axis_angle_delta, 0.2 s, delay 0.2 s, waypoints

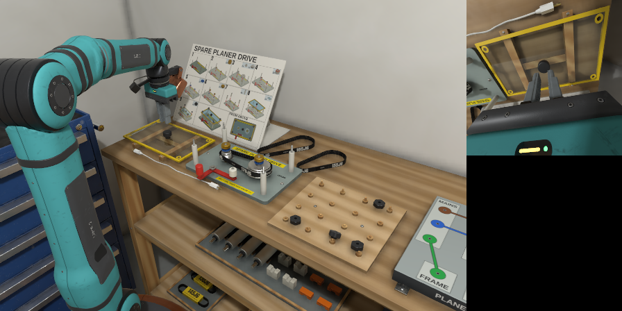R 584 157 93, 0 -1 -100, 22 98 -1, 16. Camera -297 -589 612, 75 42 -51, 46 -89 -5

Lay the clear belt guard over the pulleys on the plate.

position: -0.1 -0.1 -0.4; rotation: 0.66 -0.52 -0.54 0.5
